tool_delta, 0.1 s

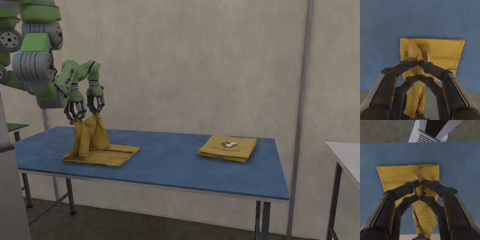R -547 308 1297, 0 100 0, -97 0 26, 1, tips 18 -7 145, 18 10 146, -18 5 147, -18 -11 147. L -498 309 1478, -1 100 0, 97 0 -26, 0, tips 18 3 147, 18 -12 146, -18 -5 148, -18 4 146. Base. Camera 548, -1 24 97, 100 2 0

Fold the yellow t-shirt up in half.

R500483517500500500499t500525484i500462475m500462472r500539474 L501519518499500500500t500473482i500538476m500541469r500464473 B500500500
